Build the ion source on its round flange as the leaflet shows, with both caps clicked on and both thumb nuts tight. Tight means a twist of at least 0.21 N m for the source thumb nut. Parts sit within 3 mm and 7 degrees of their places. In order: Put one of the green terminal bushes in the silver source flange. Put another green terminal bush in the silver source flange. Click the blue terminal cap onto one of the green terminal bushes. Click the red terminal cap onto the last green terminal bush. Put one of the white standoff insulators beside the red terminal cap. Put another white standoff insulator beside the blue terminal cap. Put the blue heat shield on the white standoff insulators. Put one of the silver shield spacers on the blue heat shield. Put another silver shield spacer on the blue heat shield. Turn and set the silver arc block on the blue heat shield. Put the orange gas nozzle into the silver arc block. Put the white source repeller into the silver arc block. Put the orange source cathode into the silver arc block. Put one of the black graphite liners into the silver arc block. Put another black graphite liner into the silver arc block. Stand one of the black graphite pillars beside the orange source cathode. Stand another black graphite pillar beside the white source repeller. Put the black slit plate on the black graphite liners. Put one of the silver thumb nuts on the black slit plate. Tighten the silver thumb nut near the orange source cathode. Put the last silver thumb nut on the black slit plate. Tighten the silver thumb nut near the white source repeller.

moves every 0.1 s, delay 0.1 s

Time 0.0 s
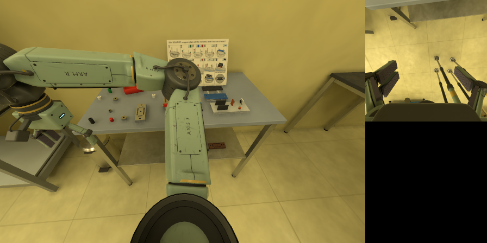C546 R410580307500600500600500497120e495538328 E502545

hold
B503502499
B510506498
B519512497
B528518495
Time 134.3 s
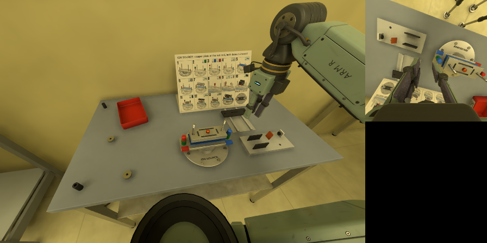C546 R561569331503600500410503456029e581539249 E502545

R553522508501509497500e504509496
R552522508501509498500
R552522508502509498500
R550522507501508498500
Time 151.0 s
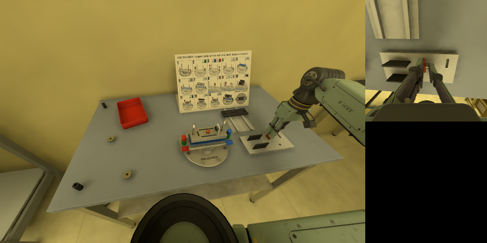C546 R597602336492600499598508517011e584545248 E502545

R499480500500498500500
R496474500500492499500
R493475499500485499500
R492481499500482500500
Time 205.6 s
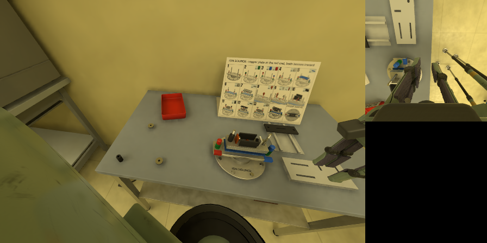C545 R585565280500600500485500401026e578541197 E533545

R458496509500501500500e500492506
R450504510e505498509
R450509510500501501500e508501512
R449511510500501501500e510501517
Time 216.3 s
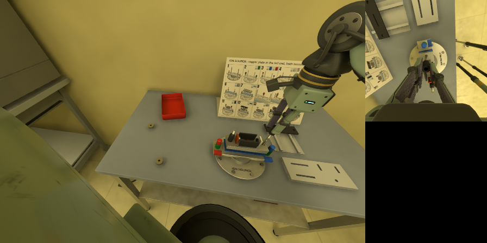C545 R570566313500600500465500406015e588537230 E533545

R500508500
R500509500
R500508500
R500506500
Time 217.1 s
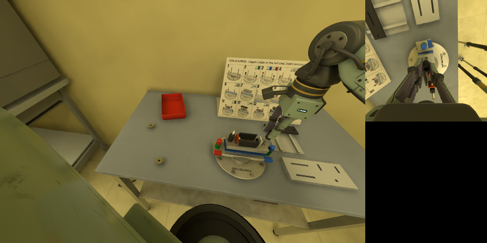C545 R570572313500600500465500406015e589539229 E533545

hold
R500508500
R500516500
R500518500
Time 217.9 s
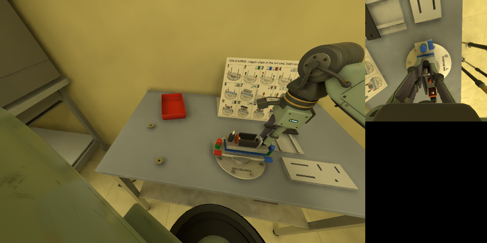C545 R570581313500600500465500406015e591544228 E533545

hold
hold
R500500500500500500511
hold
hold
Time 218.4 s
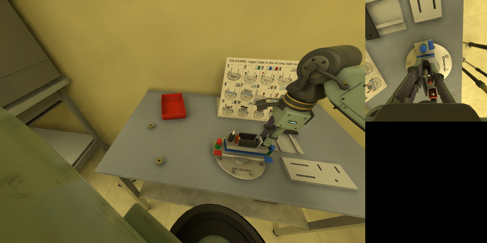C545 R570582313500600500465500407015e591544228 E533545

hold
hold
hold
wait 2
R500490500
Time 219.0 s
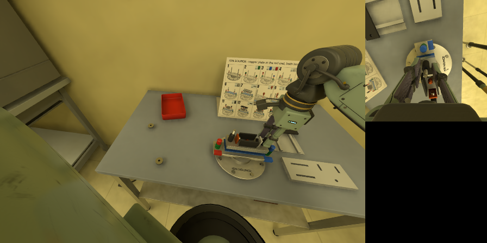C545 R570582313500600500465500407026e591544228 E533545

R500478500500500500540
R503464502
R509457507500499500500
R523472519500497500500
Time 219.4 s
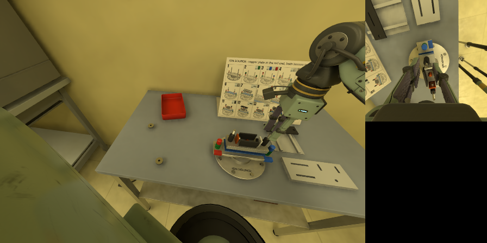C545 R571570314500600501465501406033e590540229 E533545

R536493529499495500500
R541514532499494500500
R540525531500495499500
R539529530501495499500
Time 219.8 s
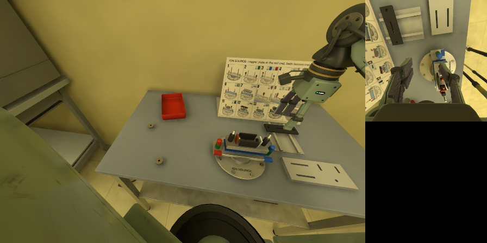C545 R586569325499600499472499404066e590539240 E533545

R538531529501495499500
R537532529501495499500
R537532529500495499500
R537533529500495499500
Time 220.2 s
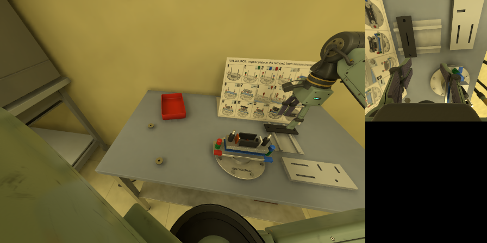C545 R602581338499600500479499402066e593547251 E533545

R534533527501495499500
R528533522501496498500
R520530516501497498500
R511521508
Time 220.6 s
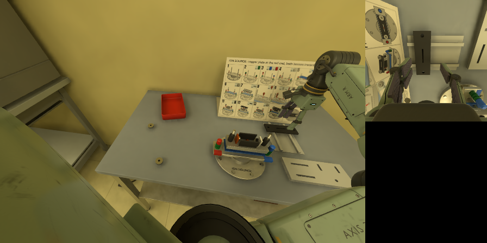C545 R615595348499600499485499401066e592554263 E533545

R504512503
R500505501
R500502500
hold
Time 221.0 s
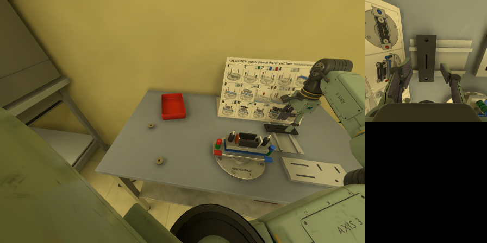C545 R617599350500600500486500401066e593557265 E533545

hold
hold
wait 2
R500508500
R500515500
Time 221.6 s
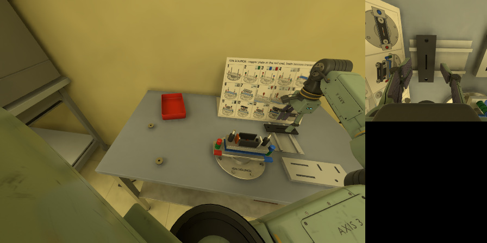C545 R617600350500600500486500401066e593557264 E533545

R501517500
R500514500
R499509500
hold
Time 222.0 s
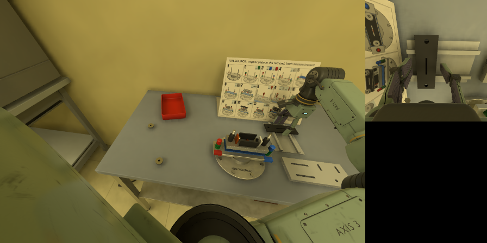C545 R617606350500600500486500401066e593560264 E533545

hold
R500499500500500500474
hold
hold
hold
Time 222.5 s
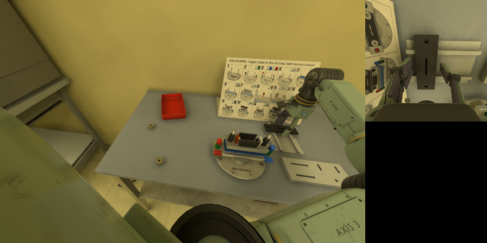C545 R617607350500600500486500401063e594560263 E533545

hold
hold
hold
hold
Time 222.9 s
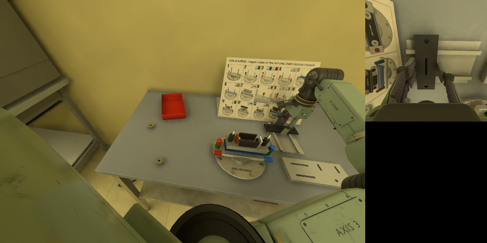C545 R617607350500600500486500401047e594560264 E533545

R500500500500500500490
hold
hold
hold
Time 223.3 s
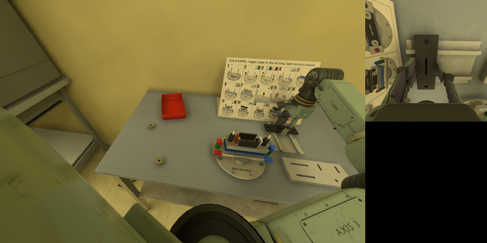C545 R617607350500600500486500401047e594560264 E533545

hold
R499492499
R497483497
R487472492
R477466487
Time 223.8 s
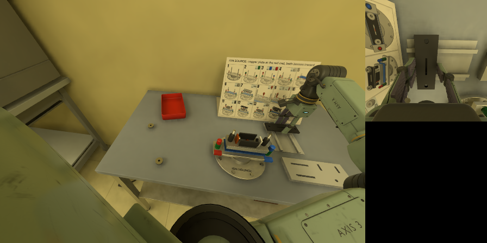C545 R616603349500600500486500401047e593558263 E533545

R470464483e498473481
R466467482e495468478
R464469480e495473479
R464470480
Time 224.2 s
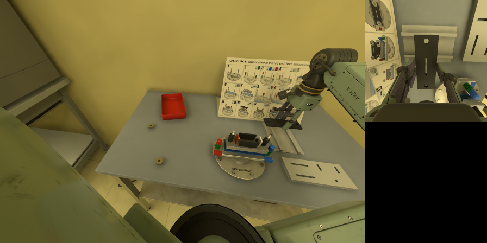C545 R604589342501600501486501401047e592548255 E533545

R464469480
R465470480
R464472480499501501500
R462474479
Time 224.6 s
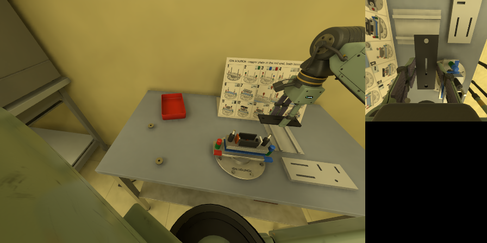C545 R588575334501600501486501401047e590540246 E533545

R459478477
R457482477e496492487
R457488476e498497488
R459495477e498497488
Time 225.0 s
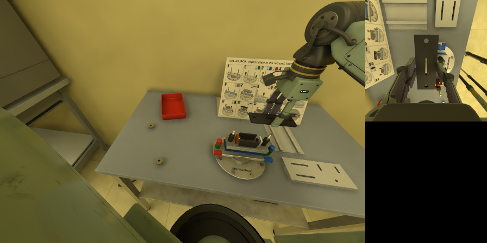C545 R571566324501600500485501401047e588534240 E533545

R466505481e499499489
R475513486e501502492
R488513494
R496508499
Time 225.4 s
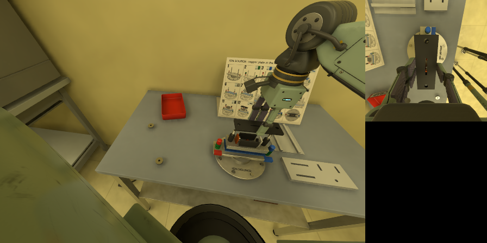C545 R557567316501600500485500401047e587533235 E533545

R500504500500500501500
hold
hold
hold
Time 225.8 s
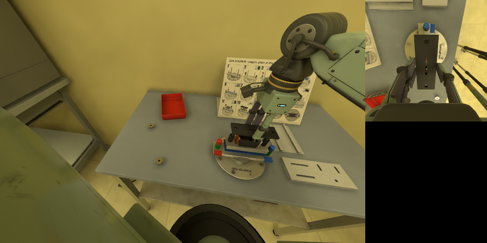C545 R556570315500600500485500401047e588535235 E533545

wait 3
R500500500
R500501500
R500503500
R500506500
R500508500
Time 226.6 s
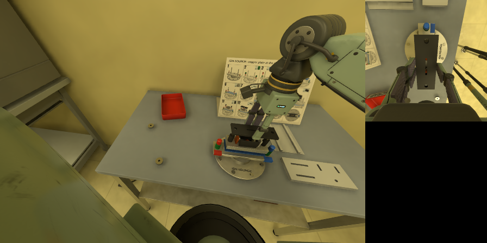C545 R556571315500600500485500401047e588535235 E533545

R500508500
R500507500
R500504500
R500502500
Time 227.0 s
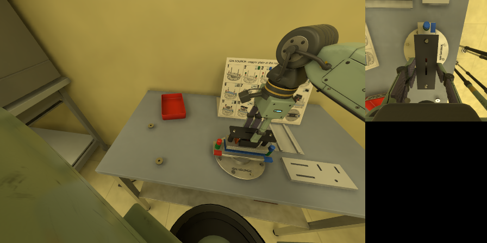C545 R556574315500600500485500401047e589537235 E533545

hold
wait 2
R500500500500501500500
R500501500499501500500
R500503500
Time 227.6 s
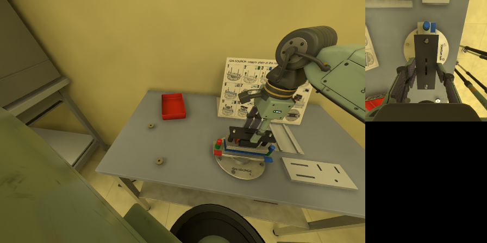C545 R556575315500600500484500401047e589537235 E533545

R500505500
hold
hold
hold
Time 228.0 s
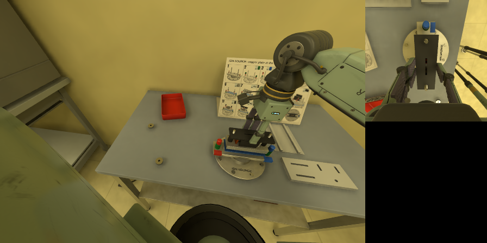C545 R556576315500600499484499401047e589537235 E533545

R500501500
R500503500
R500504500
R500503500
hold
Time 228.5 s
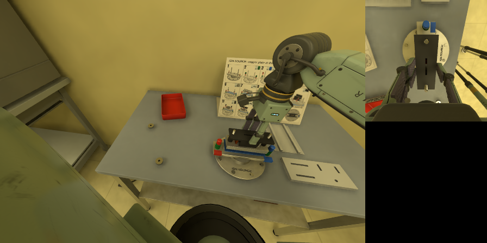C545 R556577315500600499484499401047e589538235 E533545

hold
R500500500500500500513
hold
hold
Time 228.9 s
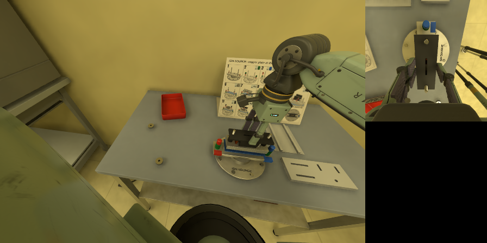C545 R556578315500600499484499401048e589538235 E533545

hold
hold
hold
R499492500
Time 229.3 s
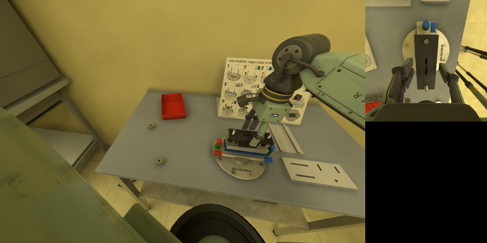C545 R556578315500600499484499401060e589538235 E533545

R497483500500499500488
R486475499500496500500
R473471497500492500500
R460480497500488500500
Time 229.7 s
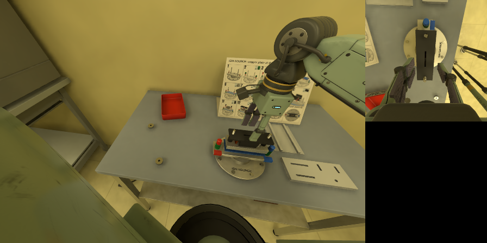C545 R551569315500600499488499401050e588535236 E533545

R453494496500486500500e494488518
R451504496500485500500e494490520
R451510496500485501500e497497525
R453516496500486501500e502510536
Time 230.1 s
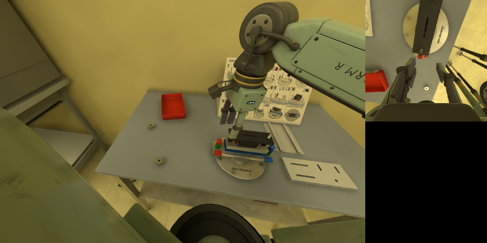C545 R531567313501600500510500400048e585529244 E533545

R455521496500487501500e501511539
R455524496500487501500e497507538
R454524496500487501500e495511546
R455523496500487501500e491510547
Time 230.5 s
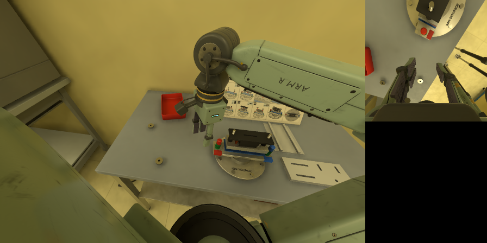C545 R511576312501600500529500404048e585532260 E533545

R454524497500487501500e486512551
R455524496500487501500e482514552
R456524496500487501500e477510549
R456525496500487501500e473516553
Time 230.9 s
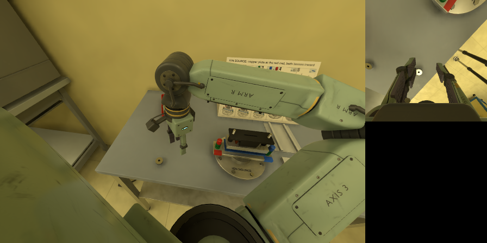C545 R491586310501600500548499412048e579536282 E533545

R459525496500488501500e471516547
R469526497500490501500e476510532
R479524498501493501500e483506520
R489517499
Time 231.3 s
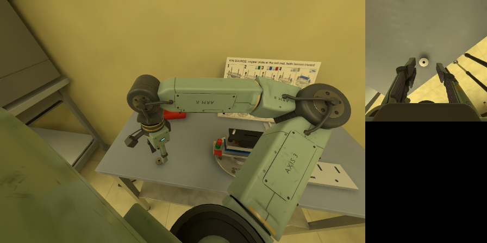C545 R476598308501600499562499421048e566541301 E533545

R496509500
R500503501
hold
hold
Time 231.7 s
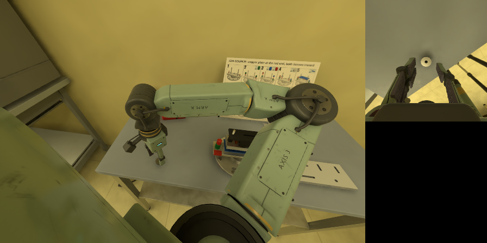C545 R474602308500600500563500422048e564543304 E533545

R500500500
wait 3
R500505500
R501510500
R501515500
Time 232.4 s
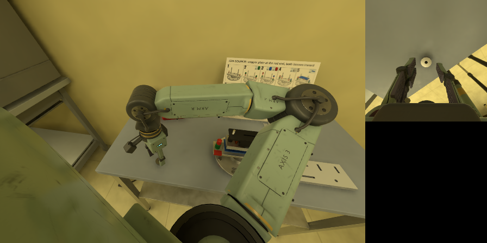C545 R474603308500600500563500422048e564543304 E533545

R501517500
R500514500
R500508500
R500504500
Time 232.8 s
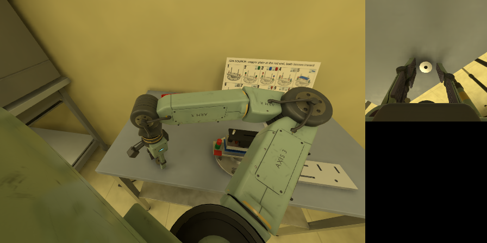C545 R474609308500600500563500422048e565546305 E533545

hold
hold
R500500500499500500475
hold
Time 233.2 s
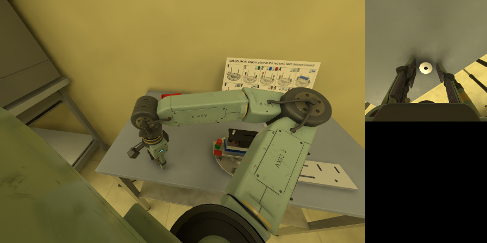C545 R474610308500600500563500422048e565546306 E533545

hold
hold
hold
hold
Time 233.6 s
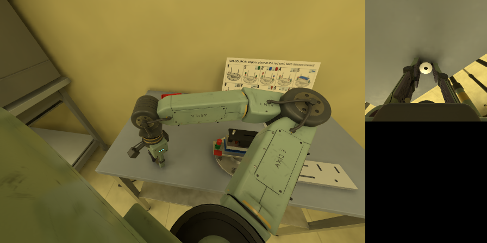C545 R474610309500600499563500422028e565546306 E533545

hold
R500500500501500500495
hold
hold
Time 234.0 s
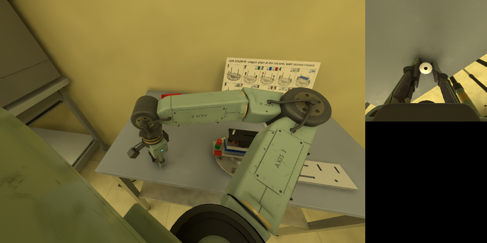C545 R474610308500600500563500422027e565546306 E533545

hold
hold
R502490500500499500500
R506479501500498500500
R519470503500494500500
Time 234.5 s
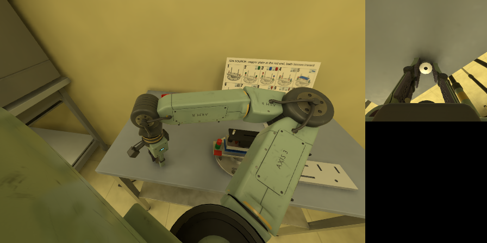C545 R475607308500600500564501423027e565546305 E533545

R533466504499490500500
R541466505499487499500
R545468506500486499500
R547469507500486499500e527498458
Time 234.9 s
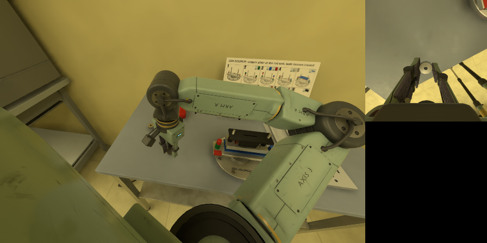C545 R489593310499600500575501434027e575547295 E533545

R547470507500485499500e523484450
R546470506500485499500e517483451
R547469506500485499500e514488455
R547469507500486499500e510489460
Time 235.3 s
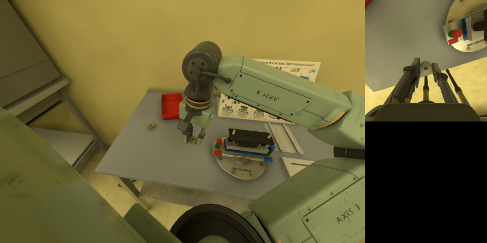C545 R509579313499600500588501452027e586544275 E533545

R548470507500486499500e507488462
R548475507500485499500e503485461
R548480507500485499500e502489465
R542493506500487499500e501493471
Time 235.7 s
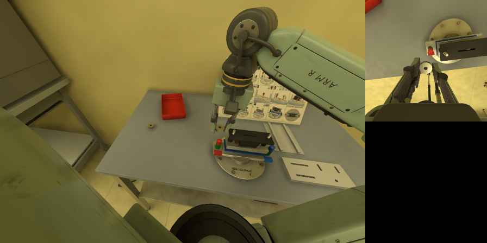C545 R530567316499600500596501472027e589540257 E533545

R533505504500490499500e503501479
R518510503501494499500e503505489
R506508502
hold
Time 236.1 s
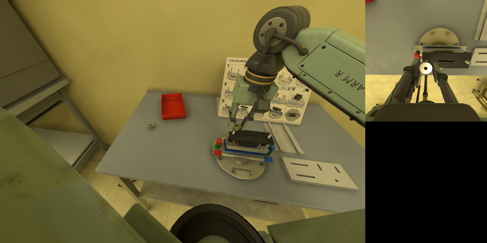C545 R542568318500600500599500485027e590539248 E533545

R500501500
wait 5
R500501500
R500502500
R500503500
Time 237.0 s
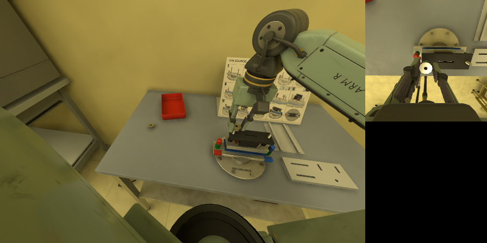C545 R542569318500600500599500485027e590540248 E533545

R500505500
R500508500
R500510500
R500508500
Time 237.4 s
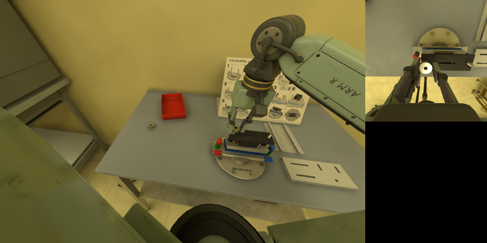C545 R542572318500600500599500485027e591541248 E533545

R500505500
hold
hold
R500501500499511500500
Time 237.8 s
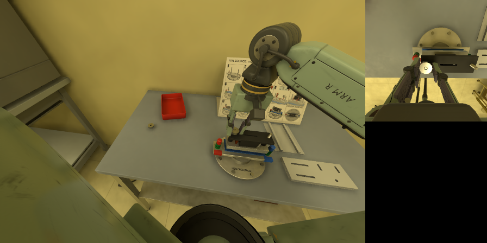C545 R542574318500600500599500485027e591542248 E533545

R500501500499523500500
R500501499500536500500e492478485
R500501499500547500500
R500501499500551500500e492483489
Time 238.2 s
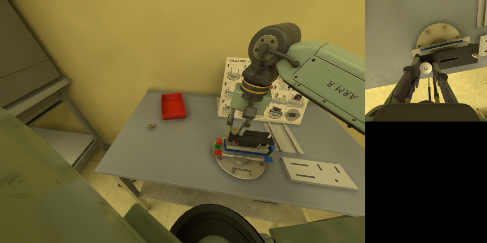C545 R542574318500600500589500454027e589537245 E533545

R500501500500553500500e497495497
R500501500499552500500e499498499
R500501500499552500500e499498499
R499501500500553500500e500501500
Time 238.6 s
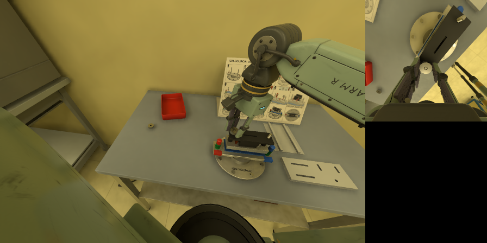C545 R542574318500600500532500405027e587532242 E533545

R499501500500552500500e501502501
R500501500500551500500e500499500
R500501500500552500500e499498499
R500501500499551500500e500500501
